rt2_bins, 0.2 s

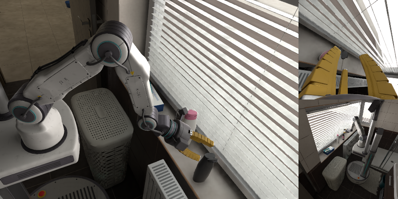R 556 -282 991, 75 -43 -51, 30 -47 83, 59. Camera 124 -585 1599, 39 65 -65, 89 -45 9

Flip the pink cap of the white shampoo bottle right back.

0 132 164 132 132 135 143 109
